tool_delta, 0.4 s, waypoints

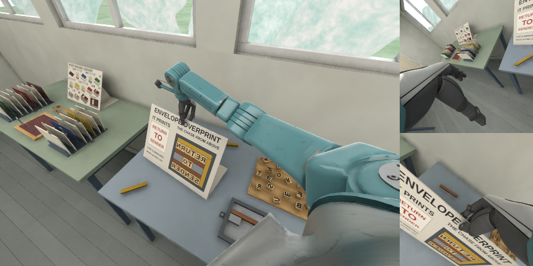R -68 439 547, -22 93 -30, 55 37 75, 0, tips 16 41 124, 28 52 125, 4 53 125. L -468 319 74, 0 100 0, 54 0 -84, 96, tips 15 12 123, 21 -106 124, 4 -106 125. Base. Head -33 43. Camera 698, 0 68 74, 100 0 0

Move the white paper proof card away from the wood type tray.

R500449488482500500500t503532482i492485493m501485491 L500500500 B500500500
